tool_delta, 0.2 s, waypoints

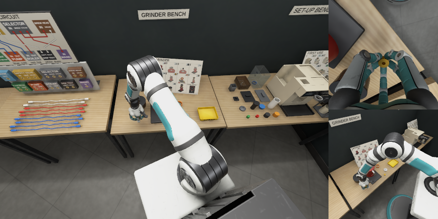R -193 913 566, 1 100 -1, -100 1 7, 19, tips 0 -18 146, 18 -6 147, 10 15 146, -9 14 145, -16 -5 146. Base. Camera 1007, 0 82 58, 100 0 0

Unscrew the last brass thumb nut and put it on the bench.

R503502549499500519485t501511494i482507489m497483491r501491496l511505494 B500500500
